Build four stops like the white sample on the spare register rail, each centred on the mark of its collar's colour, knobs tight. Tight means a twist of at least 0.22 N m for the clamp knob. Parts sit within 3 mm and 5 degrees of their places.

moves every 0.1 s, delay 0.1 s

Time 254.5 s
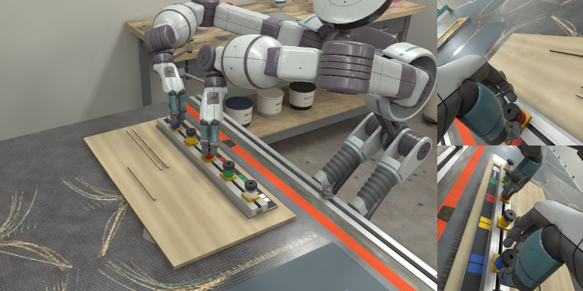C531 R465679595500600497532497405037t521529653i534586655m509587654e486627729 L494677548500600497487503599037t521470653i534413654m509414654e571598500

R500499498501466498500t500504500i500495500m500496500 L499499499499464499500t500495500m500505500e485474534
R501499499501475499500t500503500i500495500m500496500 L500499500499474500500t500501500i500505500m500505500e490483524
R501499500501485499500t500503500i500495500m500496500 L500499500499485500500t501501500i500505500m500505500
R501499499t500498500i500499500m500496500 Lt501498500i499500500m500501500
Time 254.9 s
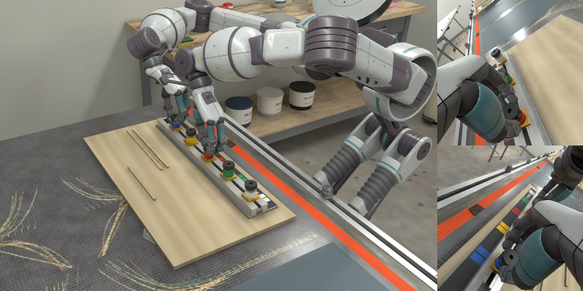C531 R465679595502600497569497428027t521533653i534580655m509582654e480629718 L493677548502600497444504583028t521468654i534419655m510420655e565589512

Rt500504499i499498499m500499499 L500500499t501490498i499501499m499502499
R500499500500500500500t501511497i499496498m500497498 Lt502483496i499504498m499504497
Rt501516496i499493498m499496498 Lt502481495i499508498m499508497
Rt501514497 Lm500508497
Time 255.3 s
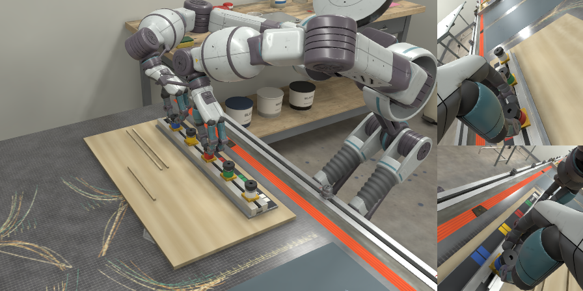C531 R465679595503600498571496430025t522534652i534579654m509580654e479630716 L493677548502600496442504581025t521465653i533419654m509420654e564589513

Rm500494498 Li499509498
R500499499500507500500i499492498m500494498 L500499499500507500500t501484496m500508497
R500499500500518500500 L500499499500518500500
R501499500500530500500t501513497 L501499500500531500500i499508498e515490491
